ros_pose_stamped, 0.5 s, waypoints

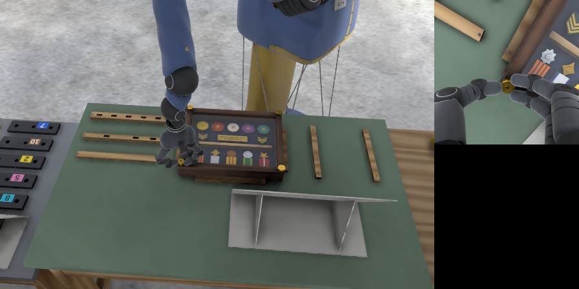R 130 -899 65, 0 1 -100, 41 91 0, 13, tips 0 -19 158, 15 16 160, -15 17 160. Base. Camera 735 -1365 1094, -43 46 -78, 72 69 1
pose: {position: {x: 0.1301, y: -0.8992, z: 0.0648}, orientation: {x: -0.210, y: -0.978, z: -0.003, w: 0.001}}
gripper: {position: 0.0129}
thumb: {thumb_x: 0.0000, thumb_y: -0.0190, thumb_z: 0.1578}
index: {index_x: 0.0152, index_y: 0.0157, index_z: 0.1599}
middle: {middle_x: -0.0152, middle_y: 0.0172, middle_z: 0.1602}
base: {forward: 0.0000, left: 0.0000, turn_left: 0.000}

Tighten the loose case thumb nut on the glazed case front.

pose: {position: {x: 0.1297, y: -0.8982, z: 0.0657}, orientation: {x: -0.647, y: -0.762, z: -0.001, w: 0.004}}
gripper: {position: 0.0000}
thumb: {thumb_x: 0.0000, thumb_y: -0.0153, thumb_z: 0.1555}
index: {index_x: 0.0152, index_y: 0.0117, index_z: 0.1570}
middle: {middle_x: -0.0152, middle_y: 0.0122, middle_z: 0.1573}
base: {forward: 0.0001, left: 0.0000, turn_left: 0.001}
